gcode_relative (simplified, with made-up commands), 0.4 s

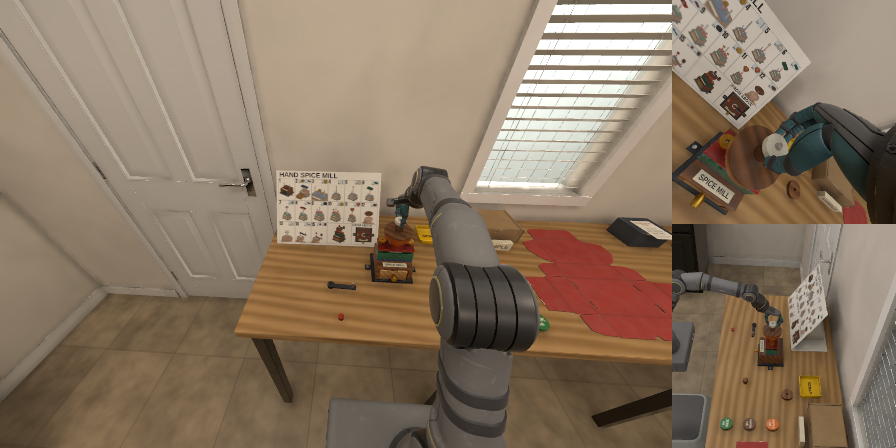R 592 -4 234, 0 -1 -100, 100 0 0, 28, tips 13 17 105, 20 57 105, 5 57 105. Base. Camera 25 164 662, 78 5 -63, 6 -100 0

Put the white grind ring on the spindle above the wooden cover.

G91 G1 X-0.2 Y0.2 Z-9.5 A0.0 B0.0 C0.0 S13.3
